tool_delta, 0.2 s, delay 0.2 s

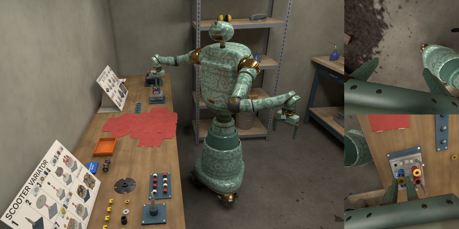R -141 692 1884, -1 100 -2, -100 -1 -5, 19. L 609 749 1176, 0 100 0, -61 0 79, 110. Base. Camera 832, -2 46 89, 100 4 0

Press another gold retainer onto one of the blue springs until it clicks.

R501499517500500500481 L500500500 B500500500
